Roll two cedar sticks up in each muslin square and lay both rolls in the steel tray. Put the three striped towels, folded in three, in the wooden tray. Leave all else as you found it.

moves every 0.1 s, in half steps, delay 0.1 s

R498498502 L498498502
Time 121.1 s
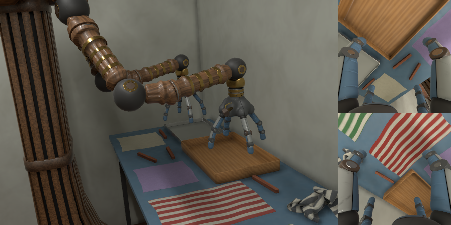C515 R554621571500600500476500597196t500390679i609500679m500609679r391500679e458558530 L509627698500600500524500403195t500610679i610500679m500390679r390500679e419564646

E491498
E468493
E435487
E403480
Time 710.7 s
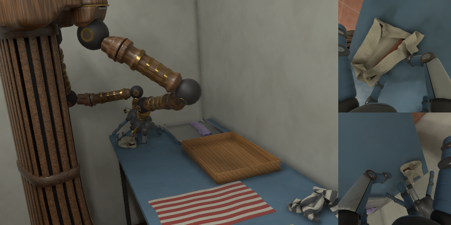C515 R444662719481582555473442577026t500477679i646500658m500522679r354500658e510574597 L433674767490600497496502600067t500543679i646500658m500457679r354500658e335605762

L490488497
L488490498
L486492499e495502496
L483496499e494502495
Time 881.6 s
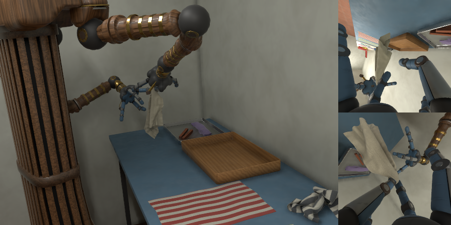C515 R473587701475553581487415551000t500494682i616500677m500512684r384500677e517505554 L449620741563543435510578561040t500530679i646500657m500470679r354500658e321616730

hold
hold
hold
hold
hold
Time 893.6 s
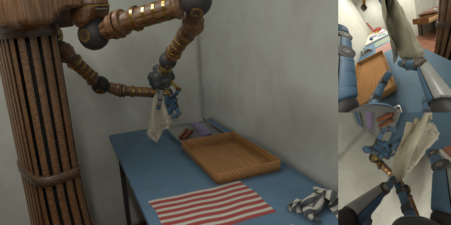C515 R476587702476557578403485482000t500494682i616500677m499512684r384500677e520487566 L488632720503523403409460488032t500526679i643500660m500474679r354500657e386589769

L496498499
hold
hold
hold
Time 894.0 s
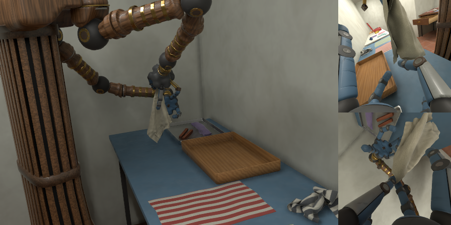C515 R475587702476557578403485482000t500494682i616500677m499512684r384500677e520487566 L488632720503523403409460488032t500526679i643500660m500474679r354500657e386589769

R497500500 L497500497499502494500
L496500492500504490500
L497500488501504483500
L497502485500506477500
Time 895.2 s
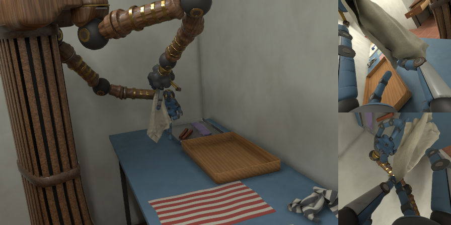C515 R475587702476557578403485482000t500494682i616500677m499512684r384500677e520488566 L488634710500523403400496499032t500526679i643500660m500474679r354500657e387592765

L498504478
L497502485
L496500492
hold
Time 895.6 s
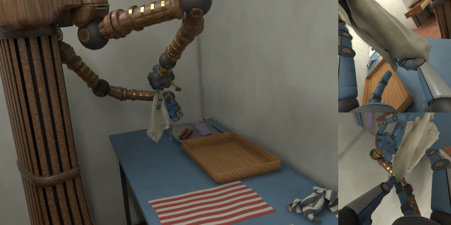C515 R475587702476557578403485482000t500494682i616500677m499512684r384500677e520488566 L488635706500523403400496499032t500526679i643500660m500474679r354500657e387593763

hold
hold
hold
hold
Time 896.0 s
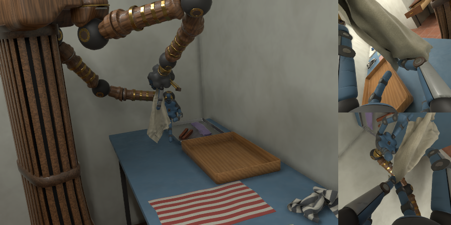C515 R475587702476557578403485482000t500494682i616500677m499512684r384500677e520488566 L488635706500523403400496499032t500526679i643500660m500474679r354500657e387593763

L497496500
hold
hold
hold
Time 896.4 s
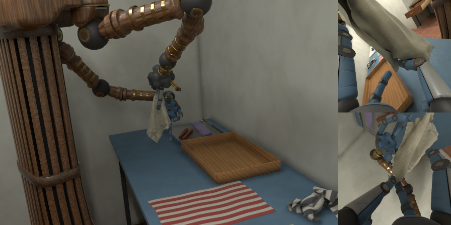C515 R475587702476557578403485482000t500494682i616500677m499512684r384500677e520488566 L488635706500523403400496499032t500526679i643500660m500474679r354500657e387593763

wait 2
Lt500497500i503500497m500503500
Lt500495500m500505500
Lt500495500m500505500
Lt500495500m500505500
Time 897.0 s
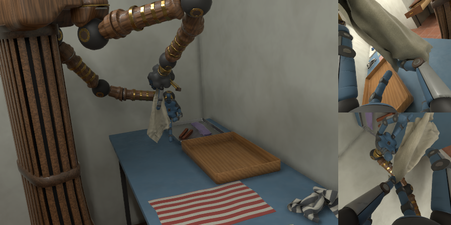C515 R475587702476557578403485482000t500494682i616500677m499512684r384500677e520488566 L488635707500523403400496499024t500521679i642500661m500478679r354500657e387593763

Lt500495500m500505500
Lt500495500m500505500
Lt500494500m500506500
Lt500494500m500506500
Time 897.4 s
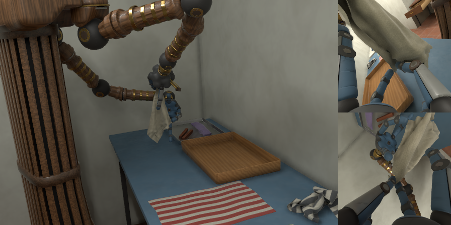C515 R475587702476557578403485482000t500494682i616500677m499512684r384500677e520488566 L488635707500523403400496499011t500515679i642500661m500484679r354500657e387593763

Lt500494500m500506500
Lt500494499m500506499
Lt500494499m500507499
Lt500494500m500507501
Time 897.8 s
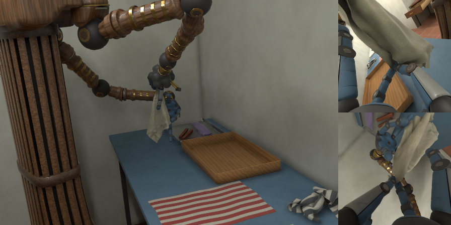C515 R475587702476557578403485482000t500494682i616500677m499512684r384500677e520488566 L488635707500523403400496499000t500509680i642500661m500489680r354500657e387593763

Lt500493500m500508500
Lt500493499m500509498
Lt500489493i502500498m500518492r503500503
Lt500482488i498500501m500528485r507500506
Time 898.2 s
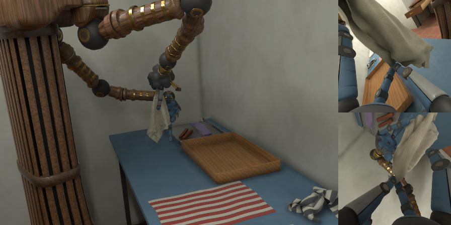C515 R475587702476557578403485482000t500494682i616500677m499512684r384500677e520488566 L488635707500523403400496499000t500508682i642500661m500490683r355500658e387593763

Lt500477485i494500504m500534480r508500506
Li494500505r508500506
Li496500503m500531481r508500506
Li498500501r508500505
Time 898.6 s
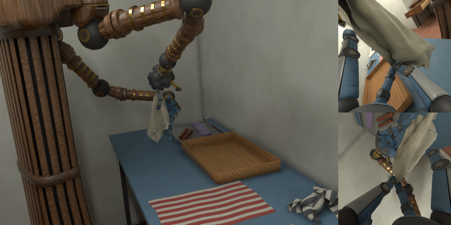C515 R475587702476557578403485482000t500494682i616500677m499512684r384500677e520488566 L488635707500523403400496499000t500510683i631500670m500494682r366500667e387593763

Li498500501r508500505
Lr508500505
Lr508500505
Lr509500505
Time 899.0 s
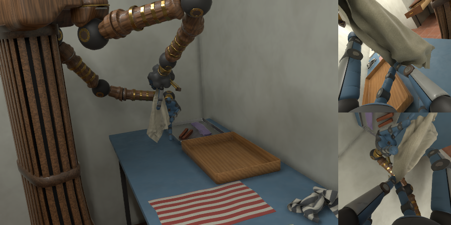C515 R475587702476557578403485482000t500494682i616500677m499512684r384500677e520488566 L488635706500523403400496499000t500510683i625500674m500494682r375500672e387593763

Li504500497r509500504
Lr507500503
hold
hold
hold
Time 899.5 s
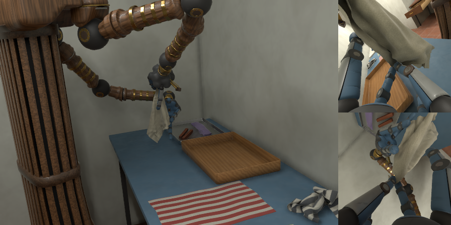C515 R475587702476557578403485482000t500494682i616500677m499512684r384500677e520488566 L488635707500523403400496499000t500510682i623500675m500494682r384500677e387593763

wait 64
L495496506501500498500
L492494514503498500500
L488492521504496498500
L486490527507496498500
L485490529507498498500
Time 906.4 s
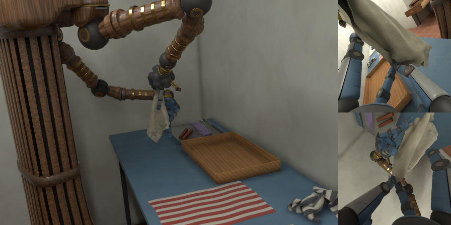C515 R475587702476557578403485482000t500494682i616500677m499512684r384500677e520488566 L486633711503527404400497496000t500510682i623500675m500494682r384500677e382594765

L486490527506498499500
L486490527506496499500e485492519
L487488528507496498500
L486490530507496498500
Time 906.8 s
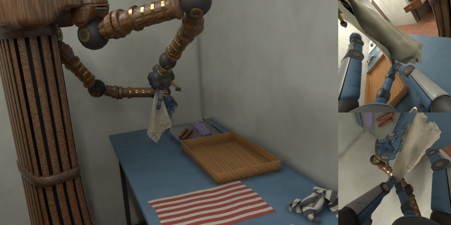C515 R475587702476557578403485482000t500494682i616500677m499512684r384500677e520488566 L484632717505531405400498494000t500510682i623500675m500494682r384500677e377593769

L486490527506496499500
L486490527506496499500
L486490527507498501500
L490490522506498499500
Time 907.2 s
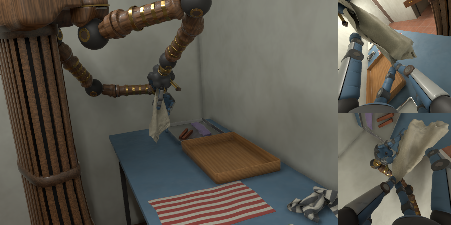C515 R475587702476557578403485482000t500494682i616500677m499512684r384500677e520488566 L482630723509535407400499491000t500510682i623500675m500493682r384500677e373593771

L492494517504498498500
L494496508
hold
hold
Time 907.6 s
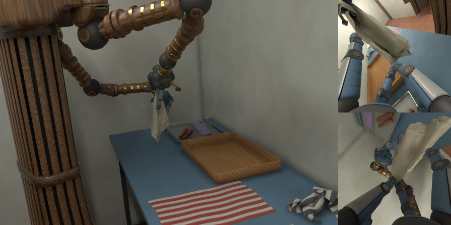C515 R475587702476557578403485482000t500494682i616500677m499512684r384500677e520488566 L481629726510538408401500490000t500510682i623500675m500493682r384500677e371593772

hold
hold
hold
hold
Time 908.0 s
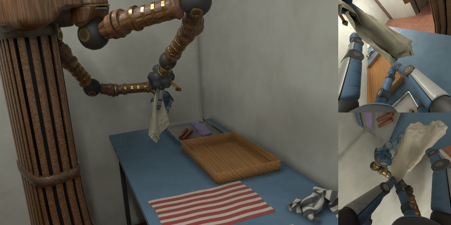C515 R475587702476557578403485482000t500494682i616500677m499512684r384500677e520488566 L481629726510538408401500490000t500510682i623500675m500493682r384500677e371593772

hold
hold
hold
hold
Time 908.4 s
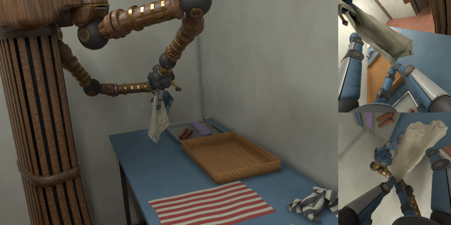C515 R475587702476557578403485482000t500494682i616500677m499512684r384500677e520488566 L481629726510538408401500490000t500510682i623500675m500493682r384500677e371593772

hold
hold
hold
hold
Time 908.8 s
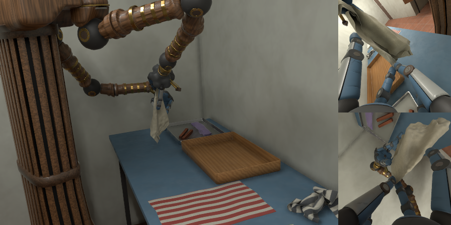C515 R475587702476557578403485482000t500494682i616500677m499512684r384500677e520488566 L481629726510538408401500490000t500510682i623500675m500493682r384500677e371593772

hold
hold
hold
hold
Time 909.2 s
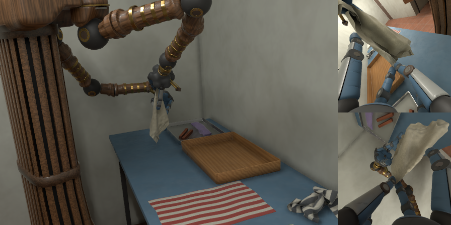C515 R475587702476557578403485482000t500494682i616500677m499512684r384500677e520488566 L481629726510538408401500490000t500510682i623500675m500493682r384500677e371593772

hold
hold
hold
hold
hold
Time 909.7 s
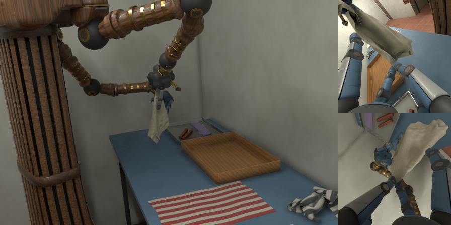C515 R475587702476557578403485482000t500494682i616500677m499512684r384500677e520488566 L481629726510538408401500490000t500510682i623500675m500493682r384500677e371593772

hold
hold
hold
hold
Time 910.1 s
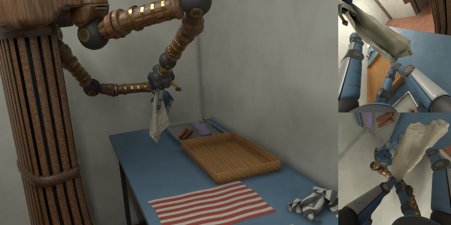C515 R475587702476557578403485482000t500494682i616500677m499512684r384500677e520488566 L481629726510538408401500490000t500510682i623500675m500493682r384500677e371593772

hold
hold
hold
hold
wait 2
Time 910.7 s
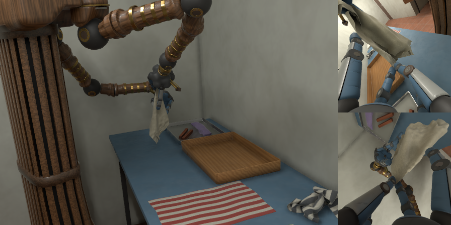C515 R475587702476557578403485482000t500494682i616500677m499512684r384500677e520488566 L481629726510538408401500490000t500510682i623500675m500493682r384500677e371593772

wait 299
R494500501 L495498503
R494500501503498500500 L494496508501500498500
R494502501504496501500 L493496512504498498500
R497502500504496501500 L492496514504498498500
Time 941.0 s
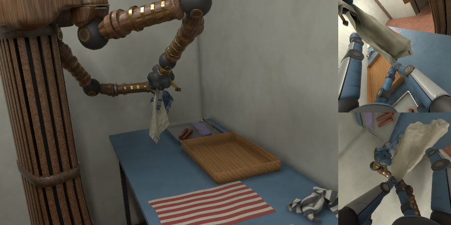C515 R475588702475556579403485480000t500494682i616500677m499512684r384500677e520490564 L480629727510538408401501489000t500510682i623500675m500493682r384500677e370593773

R499502502504496501500 L492496514504500498500
R497504503504496501500 L492496514503500497500
R496504502504496501500 L492496514503498497500e496492512
R497504500504498498500 L492494514504498498500e494492513
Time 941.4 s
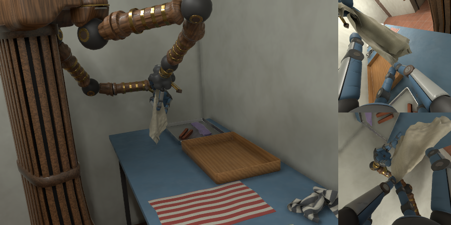C515 R475589702472553580404484477000t500494682i616500677m499512684r384500677e520495562 L479628730512541409401503488000t500510682i623500675m500493682r384500677e368592774

R497504503504498498500 L490492515504500498500
R497502503504496501500 L490494512503500497500
R499502502504496501500 L492494514503498497500
R497504503504496501500 L492494514504500498500
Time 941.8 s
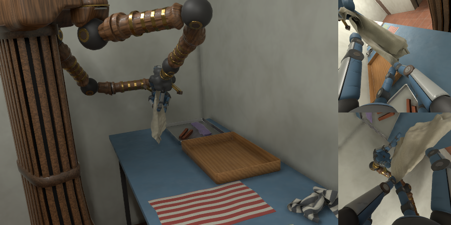C515 R475589703470551581405485474000t500494682i616500677m499512684r384500677e520499560 L478627733513543411401505488000t500510682i623500675m500493682r384500677e366592776

R495504503504496501500 L490494515504500498500
R497504503504496501500 L490494515
R497502503504496501500 L492494514503498497500
R497502503506496499500 L492494514505498497500
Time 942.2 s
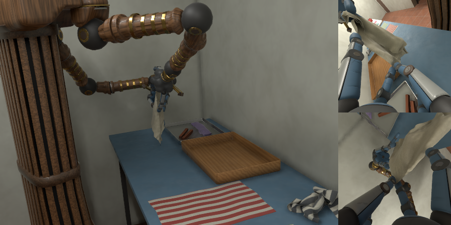C515 R475591704467547582406485471000t500494682i616500677m499512684r384500677e519504559 L477626737514545412401507487000t500510682i623500675m500493682r384500677e364591777

R497502503504494495500 L489492514
R497502503502492494500 L490492515504500498500
R498502506500490490500 L490494515
R497502507500488487500 L492492514503500497500
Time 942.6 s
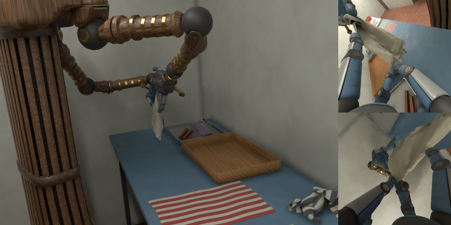C515 R475591704465546581407489465000t500494682i616500677m499512684r384500677e520505560 L475625740516548414401509487000t500510682i623500675m500493682r384500677e362591778

R495500506501486486500 L492492514503500497500
R496500505501486486500 L490492515504498498500
R498500506500486487500 L489490514504498498500
R498500506498486486500 L490490512504500498500
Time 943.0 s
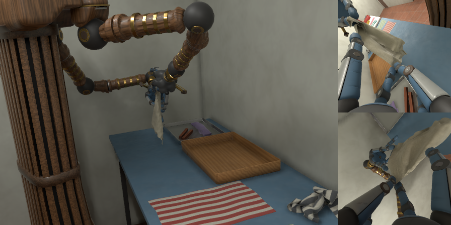C515 R475592706461550577411500454000t500494682i616500677m499512684r384500677e522500566 L474623744518550415402511486000t500510682i623500675m500493682r384500677e359591779

R498502506500486484500 L492492514503500497500e496488512
R496502505501486486500 L492492514503498497500
R496500505500486487500 L490490512504498498500
R496500505500486487500 L490490512504500498500
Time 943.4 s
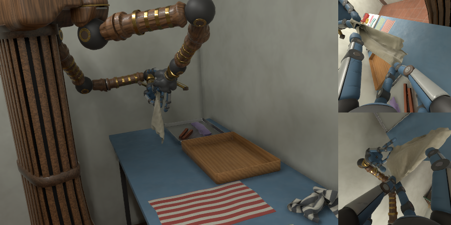C515 R475593707458555572417510445000t500494682i616500677m499512684r384500677e524494573 L472622747520552417402513485000t500510682i623500675m500493682r384500677e357589780

R497500507501486486500 L490490512504500498500
R497502507501486486500 L491490511504500498500
R498502506498486486500 L491490511507500501500
R496500505500486484500 L492490514510502500500
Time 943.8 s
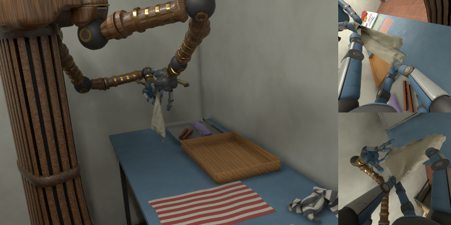C515 R474593708457558569424518437000t500494682i616500677m498512684r384500677e525489580 L471620750520554418402515486000t500510682i623500675m500493682r384500677e355588782

R495500506501484483500 L492488514510502500500
R495500506502482481500 L491486511512502502500
R497500507505480478500 L492488509512502502500
R495500506504478475500 L492488509510502500500
